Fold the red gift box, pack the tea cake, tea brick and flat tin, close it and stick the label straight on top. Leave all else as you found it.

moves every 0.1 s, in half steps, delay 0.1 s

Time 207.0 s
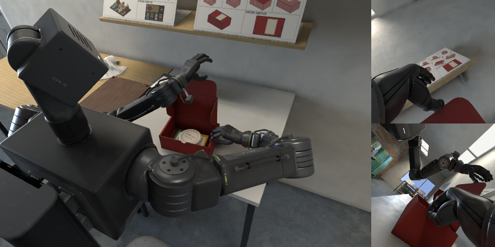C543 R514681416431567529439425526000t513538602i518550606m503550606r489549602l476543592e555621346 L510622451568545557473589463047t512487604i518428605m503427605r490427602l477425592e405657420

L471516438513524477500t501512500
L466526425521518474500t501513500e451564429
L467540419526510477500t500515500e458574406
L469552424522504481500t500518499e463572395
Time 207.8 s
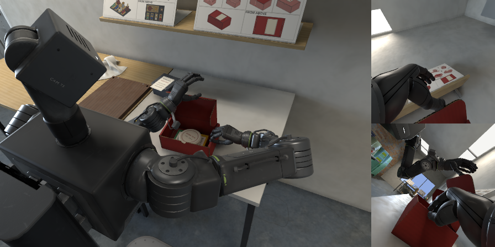C543 R514681416431567529439425526000t513538602i518550606m503550606r489549602l476543592e555621346 L502630433581528552483595476053t514494605i518428605m503427605r490427602l477425592e394670403

L492552498462500529500t498509498
L498544510460500530500t497505499
L509538519459500532500t495503499
L512532526458500534500t494501499e523462555
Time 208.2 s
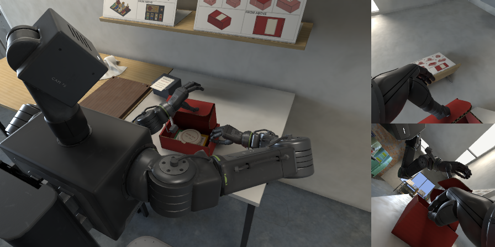C543 R514681416431567529439425526000t513538602i518550606m503551606r489549602l476543592e555621346 L501639432575550543469585456063t516503604i518428605m503427605r490427602l477425592e392668407

L513524528458502534500t494500499e531458558
L513520528458502534500t494498499e534456555
L513516528458500534500t494497499e537458550
L512514526459500532500
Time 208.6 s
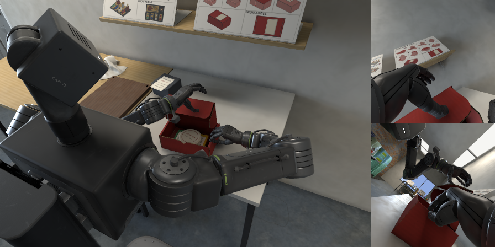C543 R514681416431567529439425526000t513538602i518550606m503551606r489549602l476543592e555621346 L503644435566568531458569441060t514500603i518428605m503427605r490427602l477425592e396663413

L513512524459500532500t495500499
L512512521459502532500
L510510520459502532500t496501500
L510510518459502532500t496500500e542450539
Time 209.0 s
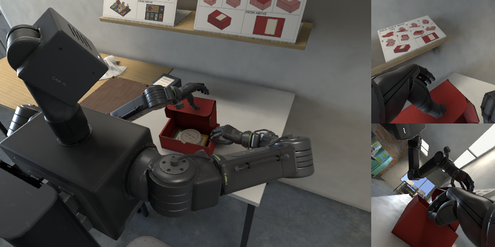C543 R514681416431567529439425526000t513538602i518550606m503551606r489549602l476543592e555621346 L505647439552585512447543427056t512497603i518428605m503427605r490427602l477425592e404656420

L507512514459500532500e535440545
L504516506462500531500t497499500e523432550
L494522489e502450538
L486528469492500507500t499498500e480482519
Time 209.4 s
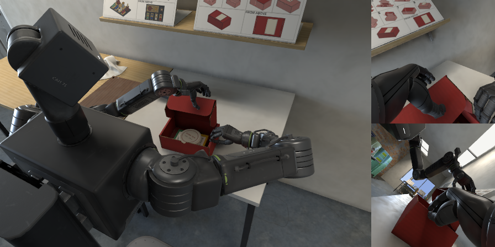C543 R514681416431567529439425526000t513538602i518550606m503551606r489549602l476543592e555621346 L505649440538592492442517420056t511496603i518428605m503427605r490427602l477425592e408647427

L476540452512500492500t499498500
L472550441526500481500t499498500
L470556436535500472500t500498500
L472558436538502469500t500498500
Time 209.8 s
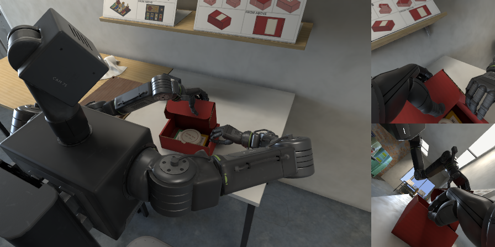C543 R514681416431567529439425526000t513538602i518550606m503551606r489549602l476543592e555621346 L502655433540592497443522421055t511494603i518427605m503427605r490427602l477425592e401651425

L473558444541502468500t500498500
L479556451538502469500t500498501
L483550461534502474500t500498501
L487540470528502478500t501497501i500503500
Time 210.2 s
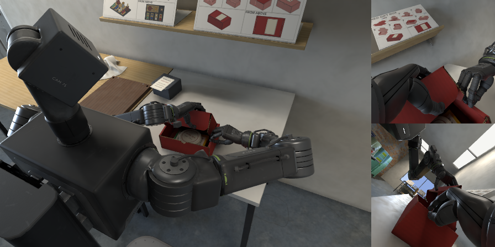C543 R514681416431567529439425526000t513538602i518550606m503551606r489549602l476543592e555621346 L499662427552584513447544427054t512493603i518426605m503427605r490427602l477425592e393659419

L491528481
Le485510484
Li500504500m500501500
hold
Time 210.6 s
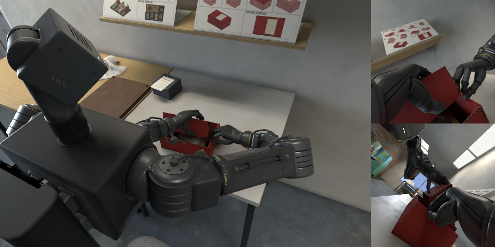C543 R514681416431567529439425526000t513538602i518550606m503551606r489549602l476543592e555621346 L498667423559577522452556433054t512493604i518426605m503426605r490427602l477425592e388664413

L501502498503500499500
Lt501497500m500502500
Li499504500
Li499505501
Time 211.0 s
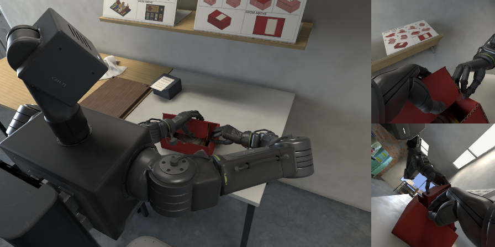C543 R514681416431567529439425526000t513538602i518550606m503551606r489549602l476543592e555621346 L498667423559577523452557434054t512493604i518426605m503427605r490427602l477425592e388664413

L501502498499500502500t501497501
L503514495496494514500
L506526492494490528500t501497501
L508536493489488539500m501501500
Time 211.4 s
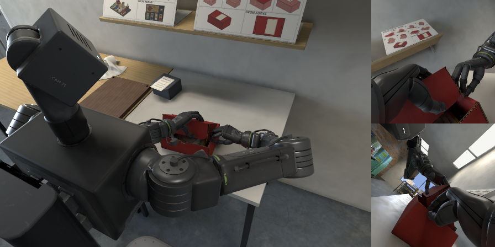C543 R514681416431567529439425526000t513538602i518550606m503551606r489549602l476543592e555621346 L498668422555580523450554432055t513495605i517427606m503427605r490427602l477425592e390664413

L509536486486488544500t500498500i500501500m500501500r500501500e564508485
L505526469496486542500t500499500i501500500e570560391
L494518455508484541500t499500500i500499500m499499500r500499500e570592299
L483530446514484531500e544590280
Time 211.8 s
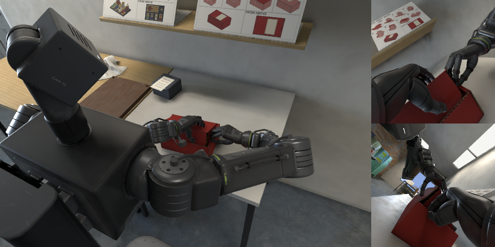C543 R514681416431567529439425526000t513538602i518550606m503551606r489549602l476543592e555621346 L499672420537590523446541427057t513496605i517426606m503427605r490427602l477425592e397666410

Rr500499500 L475546449517486521500e511562309
L475554460515490511500e485534374
L480554471512494503500m501503500
Rr500498499 L488546483i500504500m501504500
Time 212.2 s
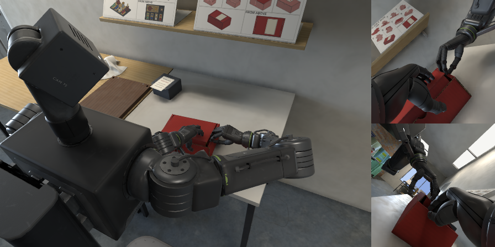C543 R514681416431566529439425526000t513538602i518551606m503551606r489550602l476543592e555621346 L495679412526591532446541427058t513495605i517425606m503425605r490426602l477425592e401678378

L493534492m501504500
L497522497
hold
Lm500504500
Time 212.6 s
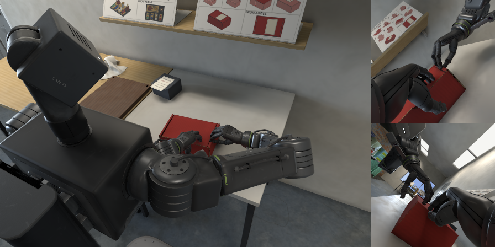C543 R514681416431567529439425526000t513538602i518550606m503551606r489549602l476543592e555621346 L495683411526590534447543427057t513495605i517427605m504424605r490426602l477425592e399679376

Lm500506501
R499500502500500500500 L499500502500500500500i500501501
hold
Lm500507500
Lm500507500
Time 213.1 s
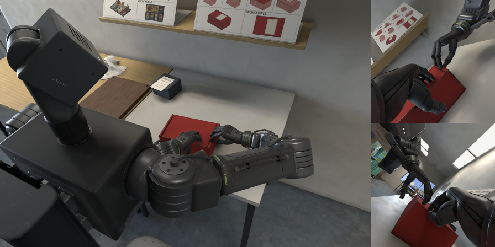C543 R514681417431566529439425525000t513538602i518549606m503550606r489548602l476543592e555621346 L495683411526590535447544427057t513495605i517427606m503425606r490426602l477425592e399679376

hold
L500498500497500501500
L500482504494500504500i501500499m500507499
L502474505493502506500
L499486502
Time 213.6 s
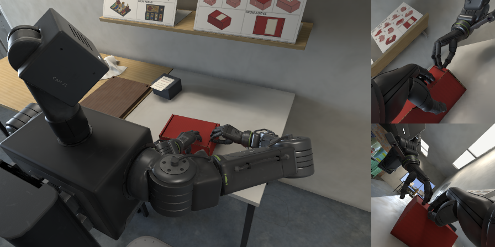C543 R514681417431566529439425525000t513538602i518549606m503549606r489548602l476543592e555621346 L495682412525591534446542427054t513495605i518428606m503430605r490426602l477425592e400678376

L495508496499500502500i500499500m500496500r500499500l500499500
L496524494m500494501
L495528496i500499500m500494501l500499499
L497520497t500501500
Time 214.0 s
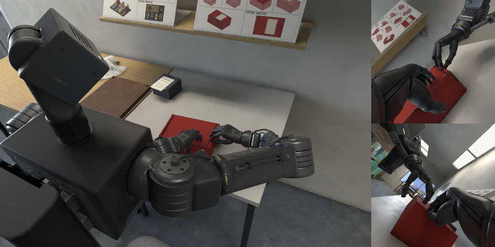C543 R514681417431566529439425525000t513538602i518549606m503549606r489548602l476543592e555621346 L495682411524591533446541427055t513495605i518427606m503429605r490425602l477425592e400679376

Rt500501500 Li500499500l500499500
Rt501502499 Lm500500501l500501501
Rt501503499 Lm500501501
Lm500502501l501500500
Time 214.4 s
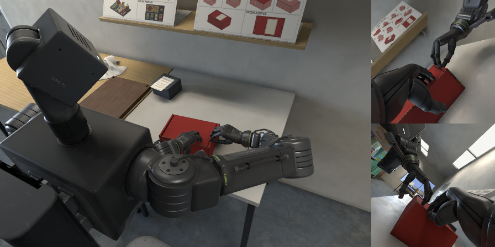C543 R514681417431566529439425525000t513538602i518548606m503549606r489548602l476543592e555621346 L494683411525591534446542427059t513496605i518425606m503424605r490425602l477424591e399679375

Ri499494498 Ll500499500
R500498500 L500500500i499502500
R500484500 L496468494m500503502
R503468499m500495498 L489438499498502499500t500498500i500503500m500505501r500504500l500504500
R506452496t500503499 L468422531504500495500t500493500i500508500m500510500r500510500l500510500
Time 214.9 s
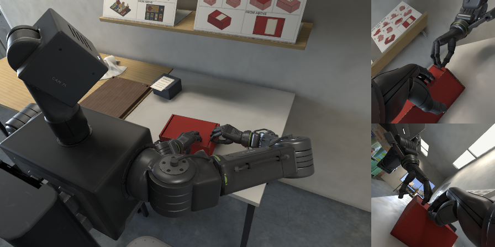C543 R514680417431566529439425526000t513538602i517546605m504547605r489548602l476543592e555620345 L494682411525591534446542427058t513496605i517426606m503425606r490425602l477424591e400679375

R510448493498500495500t501500500i500497499m500499500l500501500 L445426567511500490500t500490500i500511500m500512500r500512500l500512500
R515456500493500481500t500493502i500503500m500506501r500505501l499507501 L427438601517500488500t500490500i500511500m500512500r500512500l500511500
R524468511488500468500t500483502i500512500m500514501r500512501l499514501 L421452618519500487500t500491500i500512500m500511500r500510500l500505500
R528476520484500458500t499479502i500517500m500514500r501511500l500520500 L420466626519500487500t500490500i500506500m500506500r500505500l500505500
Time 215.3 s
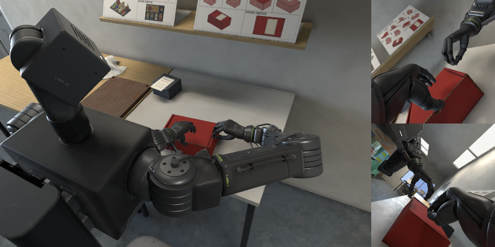C543 R516674416433569529437427526000t513537602i517546605m503546605r489549602l476545592e557615342 L489672418528589537447546429039t513488605i517436606m503437606r490437602l477437592e396678379

R529480522484500453500m500513500r501510500e503444508 L418478630520498485500t500497500i500504500r500504500l500504500
R532482521483500450500r500507500e500446509 L416488629520498485500t501486496i500508498m500506498
R530484521483500450500t500496500l501504499e499450513 L415496628520498485500t500497500i500502500m500502500
R529484522483500450500e494450517 L414500630520498485500t501488497i500506499m500504499
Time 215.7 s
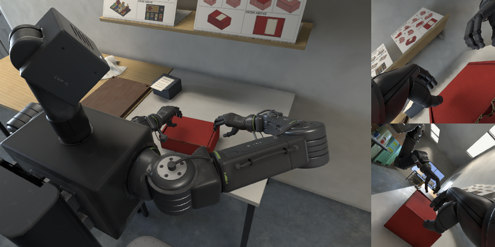C543 R522671420454586521420449532034t512516604i517563605m503563605r490563602l476564592e558605344 L475667441535581547452558434017t513476604i517446605m503445605r490444602l477442592e378674390

R529484522481500450500e492452518 L416502631520500485500t499503501i500497500m500498500
R529484522482502448500e490454522 L416502631520500485500i500498500
R531484523482502448500e487458529 L416504631520500485500
R529484522484500449500e483456532 L416504631520498485500
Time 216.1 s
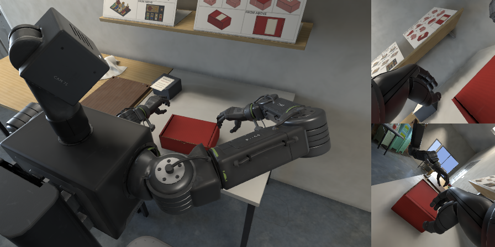C543 R526670422475596514411471535035t512515604i517563605m503563605r489564602l477566591e557599346 L464668458540574554456567440017t513475604i517445605m503445605r490444602l477442592e368670394

R528486521484500453500e482466534 L416504631519498487500
R519490515 L416504631519498487500
L418506630519498487500
R504496502 L421516629520498485500
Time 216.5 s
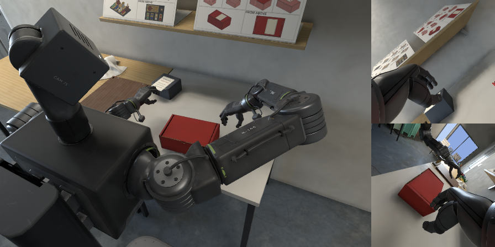C543 R532668426500600505407498537035t512515604i517563605m503563605r489564602l477566591e555593350 L450668482545564562462577448020t512477604i517444605m503444605r490444602l477442592e361665398

R501498498500500496500 L431534620520498485500
L455572598520498485500
L480594568517498488500
R499498497500500500500 L498584534
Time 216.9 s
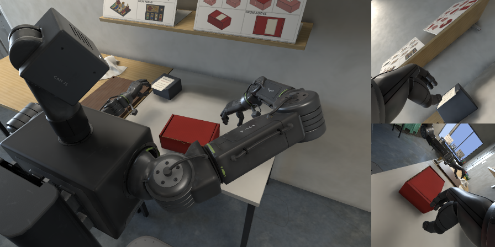C543 R532668426503600505407501537035t512515604i517563605m503563605r489564602l477566591e554593351 L440672499549555568468584456020t512477604i517444605m503444605r490444602l477442592e367667399

L506552511506500496500
R499498497
L501506498
hold
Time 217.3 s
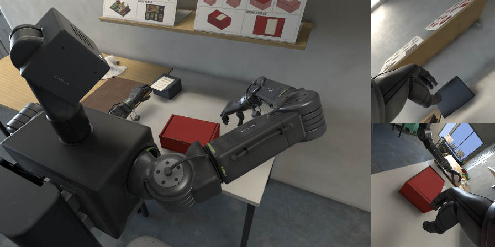C543 R532668426502600505407501537035t512515604i517563605m503563605r489564602l477566591e554593350 L440682503551549570471587460020t512477604i517444605m503444605r490444602l477442592e379672397

hold
L520500524501498498500
L537500548
L547500557502498496500
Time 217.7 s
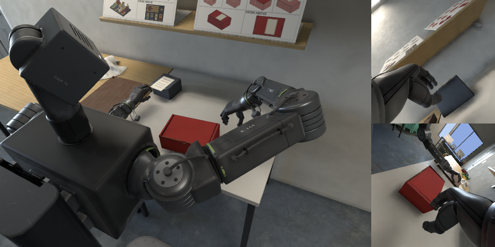C543 R532668426503600505407501537035t512515604i517563605m503563605r489564602l477566591e554593350 L441682505551549571471587460020t512477604i517444605m503444605r490444602l477442592e383671400

L541500550
L531498538
L523496531
L515496520
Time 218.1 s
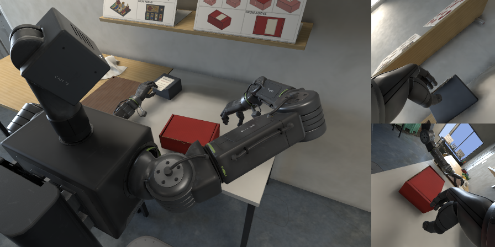C543 R532668426502600505407501537035t512515604i517563605m503563605r489564602l477566591e554593350 L447683513551548571472588461020t512477604i517444605m503444605r490444602l477442592e391668407

hold
L505498504
Lt500497500i500502500m500502500r500503500l500503500
Lt500495500i500504500m500504500r500505500l500505500
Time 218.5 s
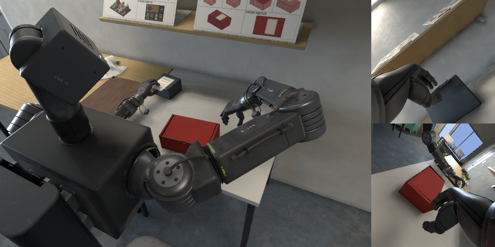C543 R532668426502600505407501537035t512515604i517563605m503563605r489564602l477566591e554593350 L449682515551548571472588461020t512477604i517444605m503444605r490444602l477442592e393667408

Lr500505500
Lt500496500i500504500m500504500r500505500l500505500
Lt500496500i500504500m500504500r500505500l500505500
Lt500496500i500504500m500504500r500505500l500505500
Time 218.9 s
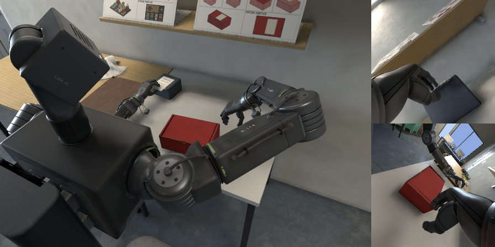C543 R532668426502600505407501537035t512515604i517563605m503563605r489564602l477566591e554593350 L449683515551548571472588461010t512472604i517449605m503449605r490450602l477448592e393667408

Lt500496500i500504500m500504500r500505500l500505500
Lt500496500i500505500m500505500l500505500
Lt500496500i500499500m500499500r500500499
Lt500496500i500499500m500499500
